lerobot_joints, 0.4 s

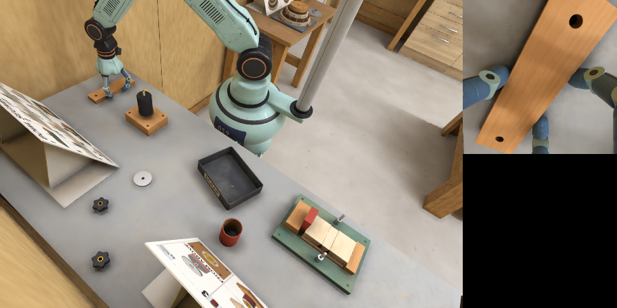R joints 65 39 101 11 37 -158, 198 -471 869, 0 -1 -100, 10 99 -1, 62, tips 0 -41 148, 32 19 147, -33 20 147. Torso joints 280. Base. Camera 757 289 1609, -59 -22 -77, -51 85 16
{"j1.pos": 64.7, "j2.pos": 39.4, "j3.pos": 100.5, "j4.pos": 11.3, "j5.pos": 36.8, "j6.pos": -157.7, "grip.pos": 43, "thumb_x.pos": 0.0, "thumb_y.pos": -40.8, "thumb_z.pos": 147.7, "index_x.pos": 32.1, "index_y.pos": 19.5, "index_z.pos": 147.1, "middle_x.pos": -32.6, "middle_y.pos": 19.7, "middle_z.pos": 147.1, "t1.pos": 279.7, "forward.pos": 0.0, "left.pos": 0.0, "turn_left.pos": 0.0}

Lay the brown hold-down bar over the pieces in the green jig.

{"j1.pos": 64.8, "j2.pos": 37.9, "j3.pos": 101.1, "j4.pos": 11.1, "j5.pos": 37.8, "j6.pos": -157.4, "grip.pos": 32, "thumb_x.pos": 0.0, "thumb_y.pos": -30.5, "thumb_z.pos": 144.5, "index_x.pos": 28.3, "index_y.pos": 14.0, "index_z.pos": 145.2, "middle_x.pos": -28.5, "middle_y.pos": 12.6, "middle_z.pos": 145.2, "t1.pos": 279.7, "forward.pos": -0.1, "left.pos": -0.2, "turn_left.pos": 0.0}
